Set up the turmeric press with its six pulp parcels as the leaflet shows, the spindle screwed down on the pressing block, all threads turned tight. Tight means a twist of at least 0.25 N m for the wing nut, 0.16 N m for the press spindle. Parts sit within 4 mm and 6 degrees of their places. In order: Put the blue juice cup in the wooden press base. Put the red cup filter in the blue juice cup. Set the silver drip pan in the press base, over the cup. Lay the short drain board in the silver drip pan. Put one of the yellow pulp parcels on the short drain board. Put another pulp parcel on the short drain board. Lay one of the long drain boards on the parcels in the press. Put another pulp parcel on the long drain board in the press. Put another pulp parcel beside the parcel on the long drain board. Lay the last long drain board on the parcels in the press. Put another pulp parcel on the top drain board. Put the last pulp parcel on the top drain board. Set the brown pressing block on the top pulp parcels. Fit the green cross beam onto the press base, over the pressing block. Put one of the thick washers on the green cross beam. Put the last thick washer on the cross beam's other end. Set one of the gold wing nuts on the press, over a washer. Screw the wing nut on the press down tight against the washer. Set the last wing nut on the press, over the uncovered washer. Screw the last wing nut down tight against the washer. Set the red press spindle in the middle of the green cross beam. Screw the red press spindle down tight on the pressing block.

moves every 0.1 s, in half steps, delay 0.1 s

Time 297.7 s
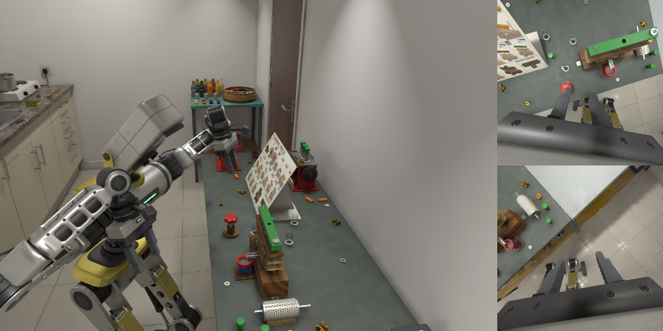C525 R445643423528596490467500406058e386626383 L490643550528595490467500406035e471628618

L499500503 B500500535
B500500541
R501500502 B500500547
B500500552
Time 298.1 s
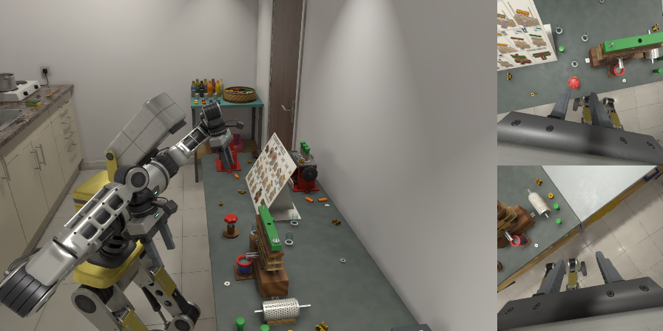C525 R456643430529596494479500402058e402626383 L485643562529595493479500402035e457628626

B500500557
B500500561
R502500500 B500500565
B500500569
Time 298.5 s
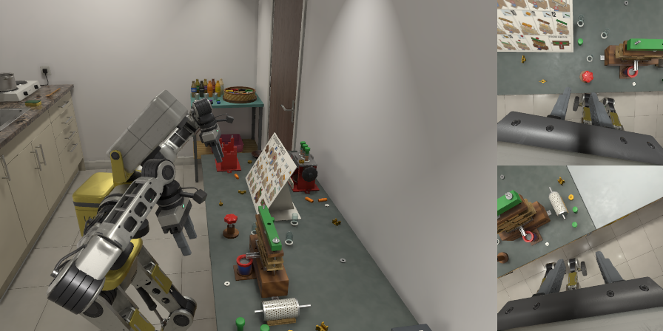C525 R470643442529596499498500400058e426626386 L474643577530595499497500400035e434628635

B500500573
B500500576
B500500578
B500500580
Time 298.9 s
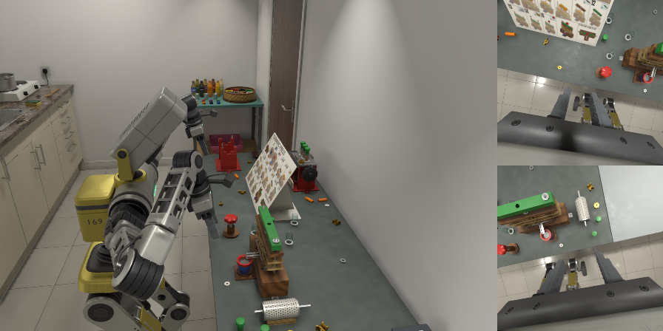C525 R483643458529596505518500402058e448626393 L459643591530595505518500402035e412628640

B500500582
B500500583
B500500583
B500500582
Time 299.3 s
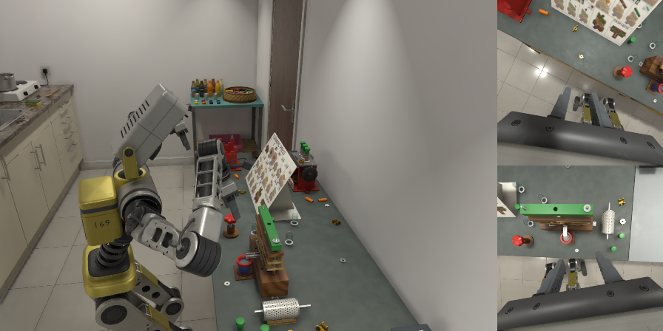C525 R494643482527596512542500409058e476626409 L437643604527595512542500409035e379628639

B500500581
B500500580
B500500579
B500500577
